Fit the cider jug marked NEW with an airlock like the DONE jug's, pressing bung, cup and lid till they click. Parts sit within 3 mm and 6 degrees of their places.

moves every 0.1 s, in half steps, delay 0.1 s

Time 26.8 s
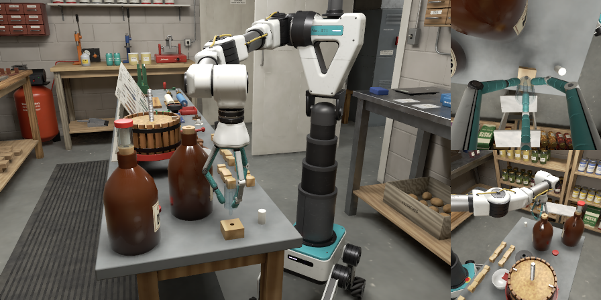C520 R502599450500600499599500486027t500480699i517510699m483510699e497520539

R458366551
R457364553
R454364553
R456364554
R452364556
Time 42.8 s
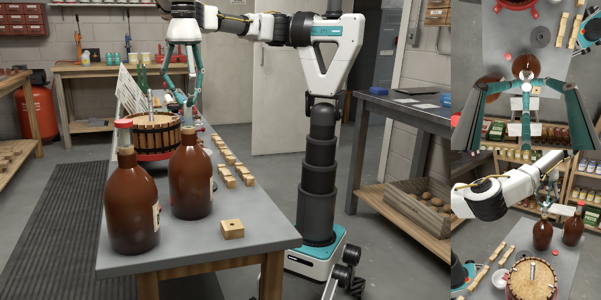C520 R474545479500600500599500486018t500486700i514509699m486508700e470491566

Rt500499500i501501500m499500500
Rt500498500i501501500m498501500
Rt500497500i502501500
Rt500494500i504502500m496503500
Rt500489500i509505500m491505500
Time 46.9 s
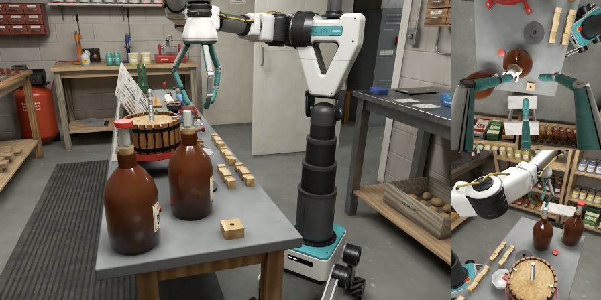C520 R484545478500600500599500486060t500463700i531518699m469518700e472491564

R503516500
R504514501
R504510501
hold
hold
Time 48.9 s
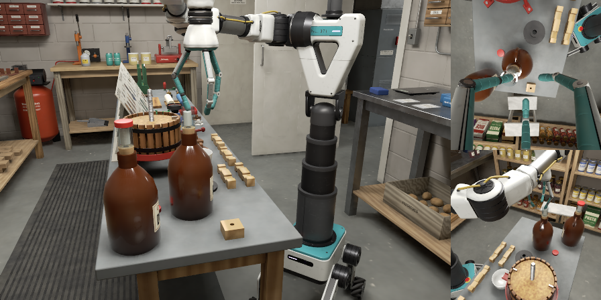C520 R484549478500600500599500486059t500464699i531518699m469518700e471493564

hold
R504496501
R504492501
R504484501
R504478501
R504474501
R504476501
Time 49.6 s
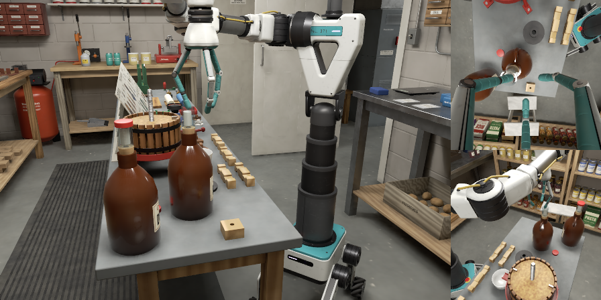C520 R484547478500600500599500486059t500464699i531518699m469518700e471493564

R504482501
hold
hold
R503496500
hold
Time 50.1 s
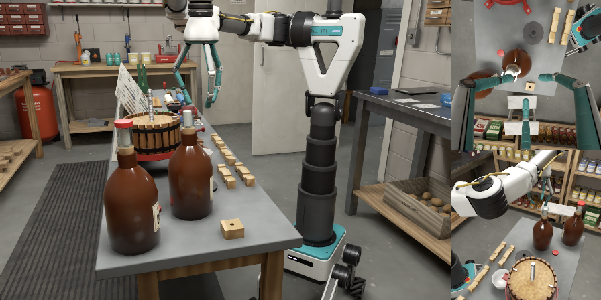C520 R485545478500600500599500486059t500464699i531518699m469518700e472491564

hold
R499482502
R490470502
R465468501
R435478502
R401496504
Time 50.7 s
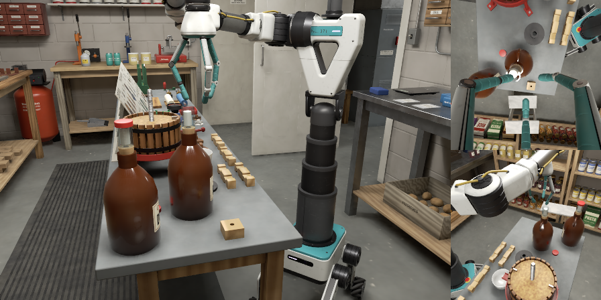C520 R482541478500600500599500486059t500464699i531518699m469518700e472490564

R380512504
R374538505
R383564504
R407596504
R434618503
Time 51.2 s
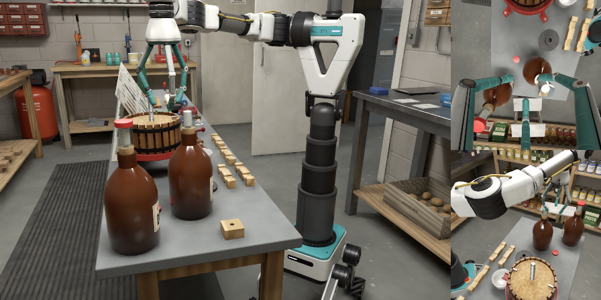C520 R460547478501600500599499486059t500464699i531518699m469518700e471491565

R458634503
R472642502
R480644501
R483646501
R485646503
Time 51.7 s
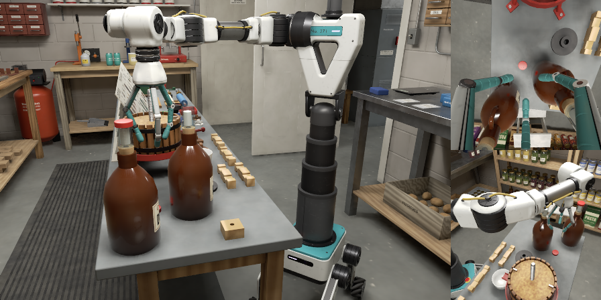C520 R451573478500600500599500486059t500464699i531518699m469518700e470502566

R485646503
R487638502
R490628502
R496606502
R499584502
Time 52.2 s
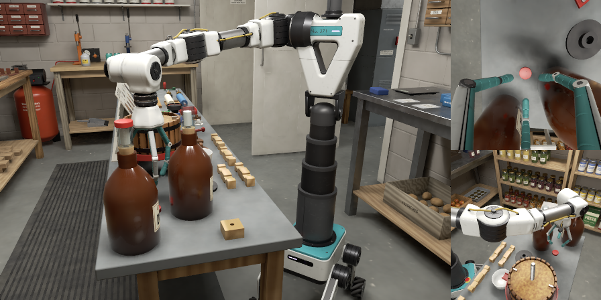C520 R448600478500600500599500486059t500464699i531518699m469518700e471516564

R500552503
hold
hold
R504500501
hold
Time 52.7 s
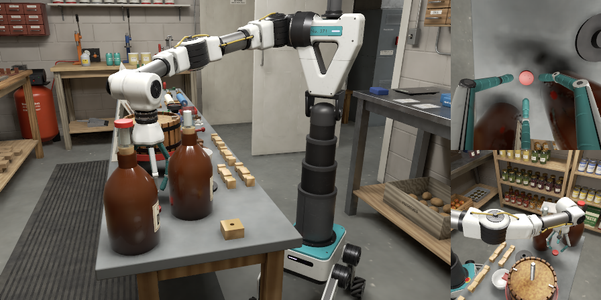C520 R447609478500600500599500486059t500464699i531518699m469518700e473521563

hold
hold
R504512501
R504530501
R504546501
R503554503
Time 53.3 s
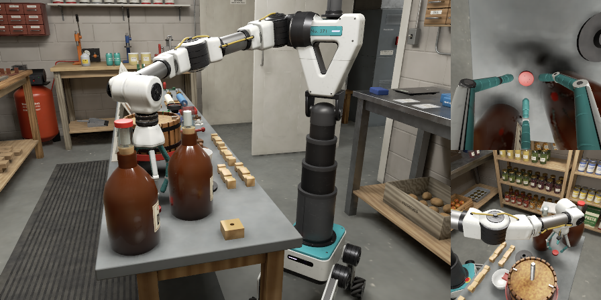C520 R448612478500600500599500486059t500464699i531518699m469518700e473522563

R502550501
R503542503
R503526503
hold
hold
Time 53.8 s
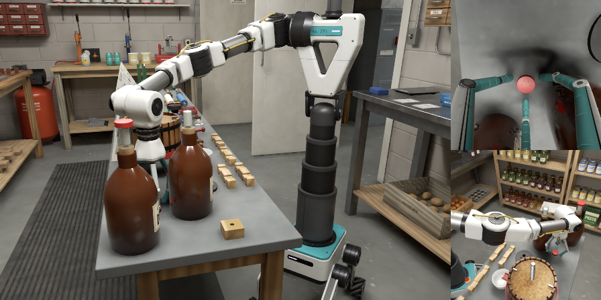C520 R448620478500600500599500486059t500464699i531518699m469518700e476527561

hold
hold
R504500501t500505500i496498500m505498500
R504504501
Rt500505500i496498500m505497500
Rt500505500i496497500m504497500
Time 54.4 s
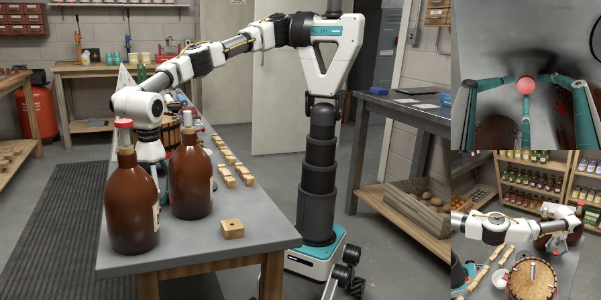C520 R447621478500600500599500486051t500469699i528516700m473516700e476527561

Rt500505500i496497500m504497500
Rt500505500i496497500m505497500
Rt500505500i495498500m505497500
Rt500505500i495498500m505497500
Rt500501500i499500500m501500500
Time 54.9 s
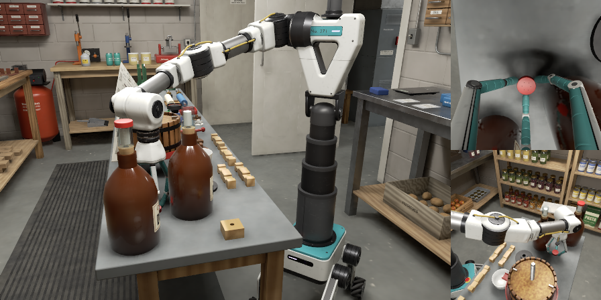C520 R448622478500600500599500486038t500476700i523513700m478512700e476527561

Rt500506498i492495497m509495497
Rt500512496i484490494m517490494
Rt500517494i478487492m522487491
R503494503t500516495i479488493
R503488503m521489493
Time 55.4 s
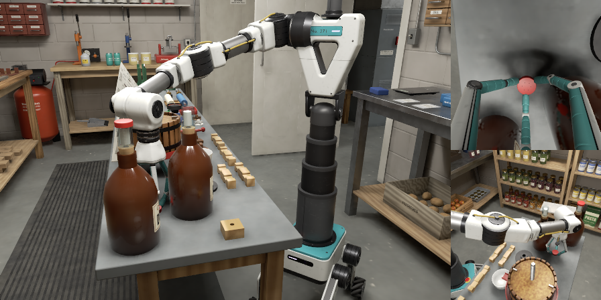C520 R448622478500600500599500486034t500478698i522513699m480511699e476527561

R503474503t500514496i479487493
R503456503
R504428501
R506404500
R507378501
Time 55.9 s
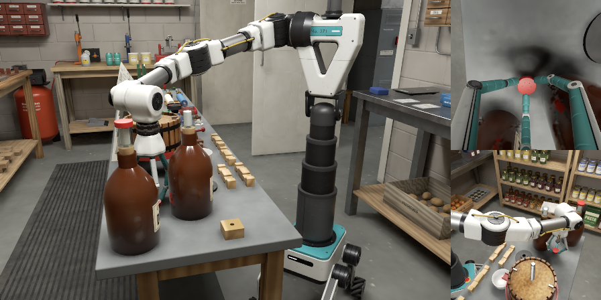C520 R448615479500600500599500486034t500478698i522513699m480512699e475525563

R509360502
R511348502
R511342502
R514340502
R514340502
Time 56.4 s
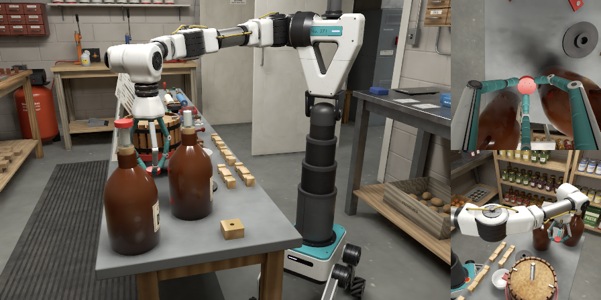C520 R449589478500600500599500486034t500478698i522513699m480512699e470513566

R514340502
R513340501
R513340501
R513340501
R513340503
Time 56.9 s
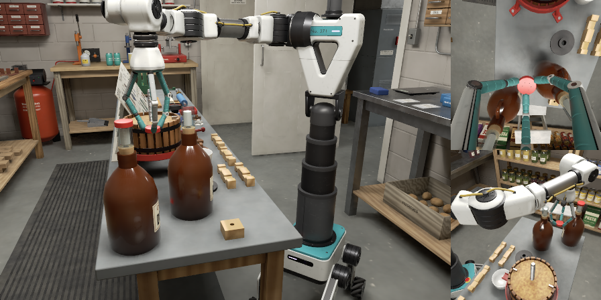C520 R450559478500600500599500486034t500478698i522513699m480511699e470499566

R516342503
R524346503
R540360503i479487492m522490492
R570416502
R597482502
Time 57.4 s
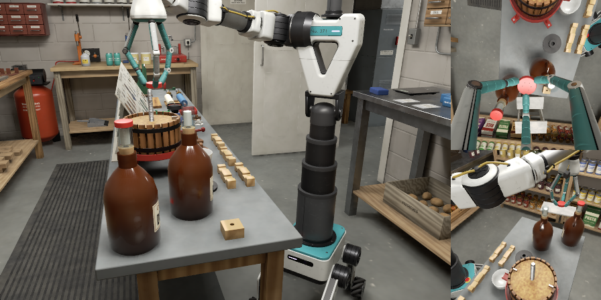C520 R454530479500600500599500486034t500478698i522512699m481512699e474484563

R609540502
R605570501e480540514
R582574503m520488493
R558568503
R534546503
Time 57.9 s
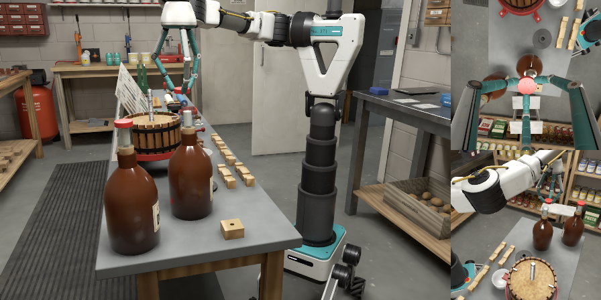C520 R472537479499600500599501486034t500478698i522512699m481512699e472486565

R517526502
hold
hold
hold
hold
R500506500
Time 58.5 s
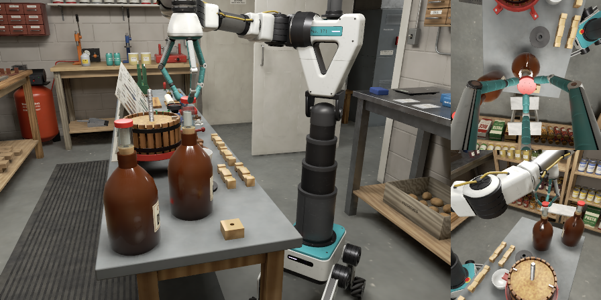C520 R475542479500600500599500486034t500478698i522512699m480512699e471489566

R500514500
R500520500
R500520500
R503514500
Ri478488492
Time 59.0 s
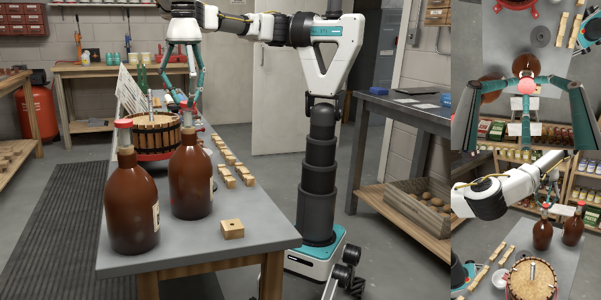C520 R474546479500600500599500486034t500478698i522512699m480512699e470491566

hold
hold
R503498503m522490492
hold
hold
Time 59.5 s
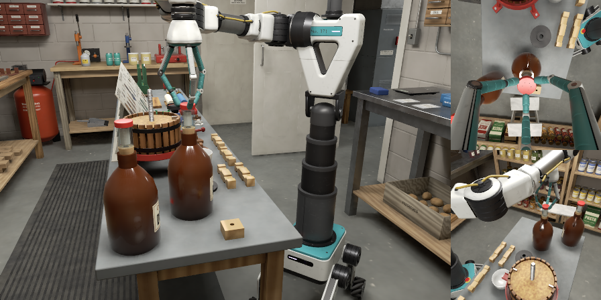C520 R474546479500600500599500486034t500478698i522513699m480512699e470491566

R504500501
R504502501
R504506501
R503508500
R502510501
R502510501
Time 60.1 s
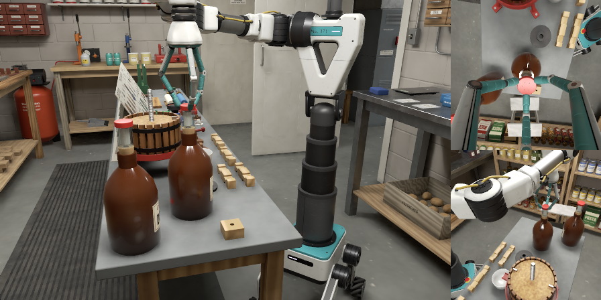C520 R474547479500600500599500486034t500478698i522513699m481512699e470492566

R502512501m520488493
R502512501
R502514501
R502514501
R502514501
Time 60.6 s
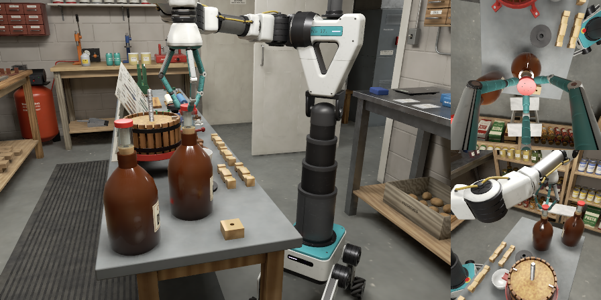C520 R474548479500600500599500486033t500478698i521512699m481512699e470492566

R502512501
R502506501
R502502501
R502500501
hold
R502502501
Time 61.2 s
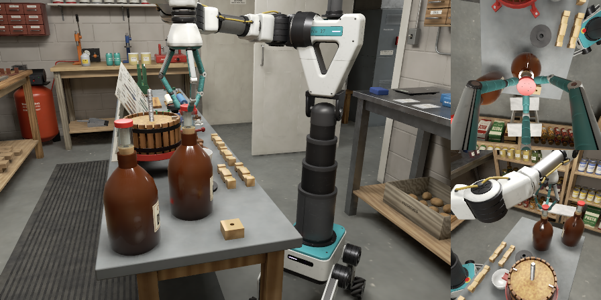C520 R474548479500600500599500486033t500478698i521512698m481512699e470492566

hold
hold
R502500501
R502496501
R502494501
R502492501
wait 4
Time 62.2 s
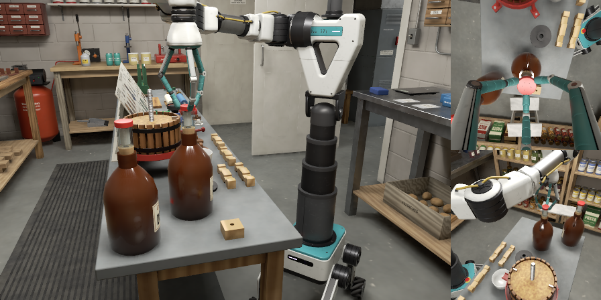C520 R474547479500600500599500486034t500478698i522513699m481512699e470492566

hold
R503498503t500507498i489494497m510493497
R503500503t500499500i500500501m500500501
Ri501500500m499500500
Rt500498500i501500500m499501500
R503500500t500498500i502501499m499501499
R503500500t500497500m498501500
Rt500491501i507504500m491504500
Rt500486500i512507500m487506500
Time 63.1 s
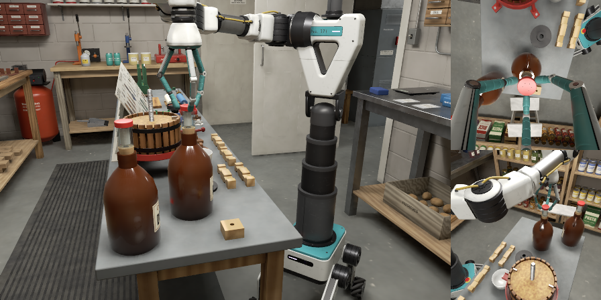C520 R474548479500600500599500486041t500474699i524514699m478514699e470492566

Rt500482501i515509501m484508500
R504494501t500482500i516509500m485509500
R504480501t500482500i516509500m485509500
R506460502t500483500i516509500m485509500
R508438512493500502500t500483500i516509500m484509500
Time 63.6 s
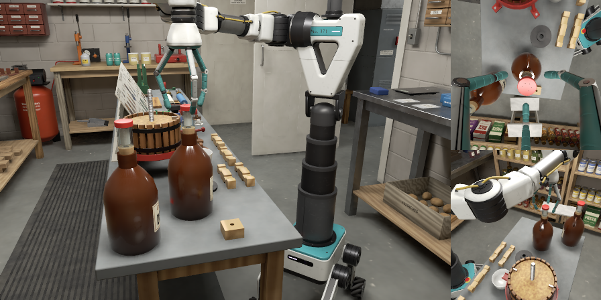C520 R474547479500600500599500486090t500449699i545526699m456526700e470492566

R513424527485500505500t500483500i515509500m484509500
R518430547472500510500t500483500i515509500m485509500
R524444563464500514500t500483500i515509500m485508500
R528464575457500516500t500483500i515508500m485508500
R531474580454500516500t500483500i514507500m485508500
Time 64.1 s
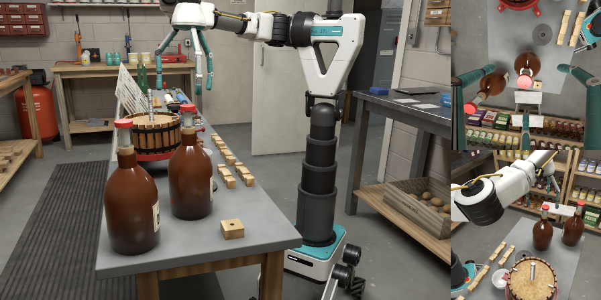C520 R475536483495599489599503486147t500420700i570541700m431540700e465488576

R533480581452500516500
R536484581452498516500m496503500
R535486578454498516500
R532488573457498516500
R529488562463500513500
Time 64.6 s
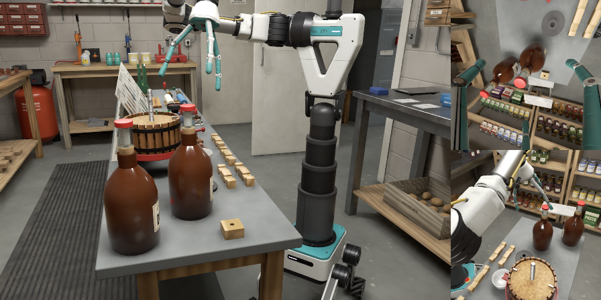C520 R480531496485590458598509484175t500403700i584548700m417548700e456492603

R523490549471500509500
R518494531482500506500
hold
hold
hold
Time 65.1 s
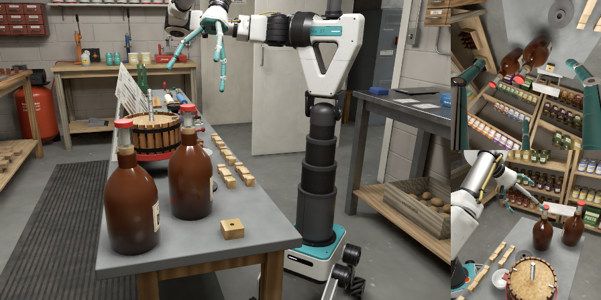C520 R483529504479579442598513482175t500403700i584548700m417548700e455495619

hold
hold
hold
hold
hold
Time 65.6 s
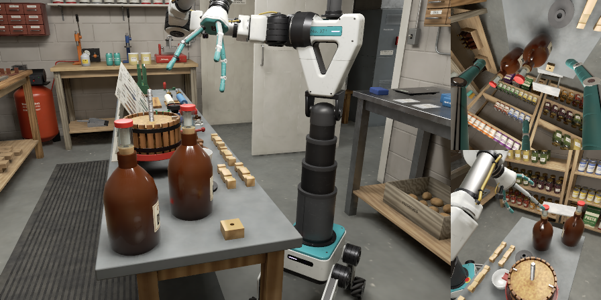C520 R483530504479579442598512482175t500403700i584548700m417548700e455495619

hold
hold
hold
hold
hold
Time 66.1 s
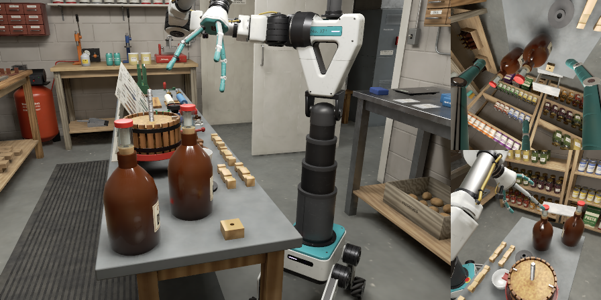C520 R483530504479579442598512482175t500403700i584548700m417548700e455495619

done
